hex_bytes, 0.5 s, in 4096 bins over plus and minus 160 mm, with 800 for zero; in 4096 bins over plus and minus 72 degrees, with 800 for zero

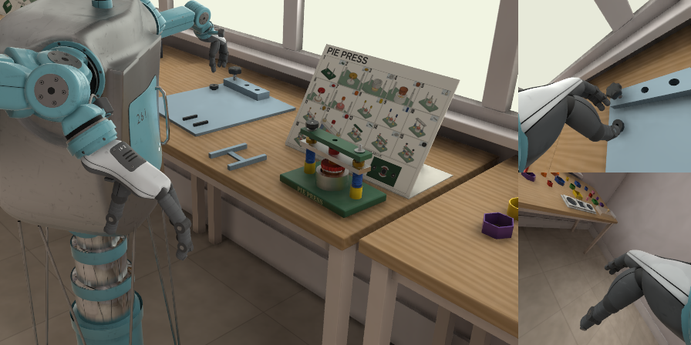R -146 452 718, 0 100 0, 92 0 -40, 96, tips 15 -12 123, 21 106 124, 4 106 125. L -132 610 2043, 1 100 2, -38 2 -92, 43, tips 15 -18 124, 24 -76 125, 7 -76 125. Base. Camera 710, 1 44 90, 100 -1 0

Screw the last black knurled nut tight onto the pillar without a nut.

80080080080080080000080080080080080080080080080072F776A218027FA7BE8DC800800800800800800800800800800800800
